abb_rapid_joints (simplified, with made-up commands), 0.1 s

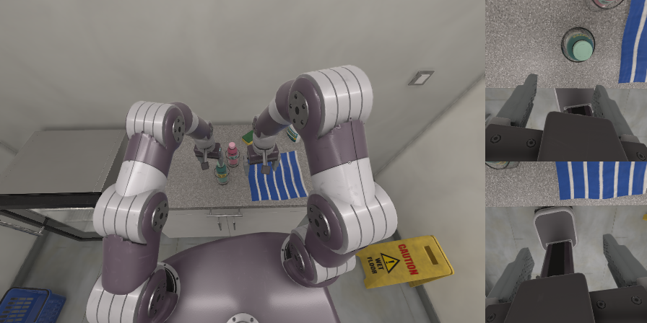R joints -6 8 31 109 0 33 6, 383 -157 322, 0 0 -100, 0 -100 0, 94. L joints -21 48 9 88 0 29 1, 513 19 236, 11 -4 -99, -34 -94 0, 74. Torso joints 924. Camera 14 -15 937, 56 -11 -82, -20 -98 0
T_ROB_R: MoveAbsJ [-5.8,7.7,30.9,108.8,-0.1,32.6,5.9], v10, fine, tool0;
T_ROB_R: g_MoveTo 94.0;
T_ROB_L: MoveAbsJ [-20.6,48.1,8.8,87.6,-0.3,28.6,0.9], v10, fine, tool0;
T_ROB_L: g_MoveTo 74.0;
Set_torso [923.6];

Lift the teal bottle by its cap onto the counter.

T_ROB_R: MoveAbsJ [-5.8,7.6,30.9,108.8,0.0,32.7,5.8], v10, fine, tool0;
T_ROB_L: MoveAbsJ [-22.4,54.1,7.7,80.9,-1.0,28.6,1.2], v300, fine, tool0;
T_ROB_L: g_MoveTo 74.5;
